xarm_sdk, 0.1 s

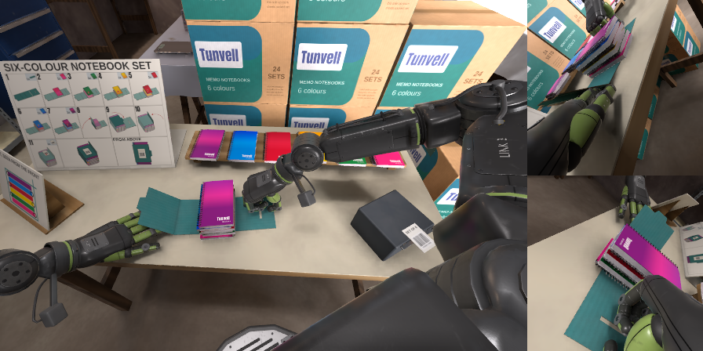R 394 -170 797, 0 0 -100, 36 93 0, 4, tips 16 19 106, 20 33 76, 6 44 74, -10 40 66, -22 39 60. L 437 143 770, 19 -16 -97, -23 95 -21, 29, tips 55 -104 75, 27 -143 96, 4 -153 102, -17 -145 97, -40 -123 85. Base. Camera 92 -34 1321, 59 -29 -75, -44 -90 0
right.set_servo_cartesian([394.5, -170.0, 796.6, 180.0, 0.0, 158.8])
right.set_gripper_position(36)
right.move_thumb(16.1, 19.3, 106.2)
right.move_index(19.9, 33.2, 76.1)
right.move_middle(6.1, 43.6, 74.3)
right.move_ring(-10.0, 40.2, 66.2)
right.move_little(-21.7, 39.2, 59.8)
left.set_servo_cartesian([437.0, 143.3, 769.9, -167.9, 8.5, -164.4])
left.set_gripper_position(257)
left.move_thumb(55.3, -104.0, 74.6)
left.move_index(26.7, -143.1, 96.5)
left.move_middle(4.0, -153.1, 101.7)
left.move_ring(-17.4, -144.9, 97.2)
left.move_little(-40.3, -123.4, 84.6)
base.move(0.0, 0.0, 0.0)

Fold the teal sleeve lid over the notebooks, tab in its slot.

right.set_servo_cartesian([394.2, -169.8, 794.6, 179.7, 0.0, 158.8])
right.set_gripper_position(42)
right.move_thumb(16.2, 19.4, 105.9)
right.move_index(19.8, 33.6, 76.3)
right.move_middle(6.1, 43.6, 74.6)
right.move_ring(-10.1, 40.3, 66.0)
right.move_little(-21.3, 38.7, 59.6)
left.set_servo_cartesian([440.3, 120.3, 776.8, -167.8, 8.6, -164.4])
left.move_thumb(55.1, -104.4, 74.6)
left.move_index(26.7, -143.2, 96.3)
left.move_middle(4.0, -153.1, 101.6)
left.move_ring(-17.3, -144.6, 96.9)
left.move_little(-40.1, -122.9, 85.0)
base.move(0.1, 0.2, 0.0)
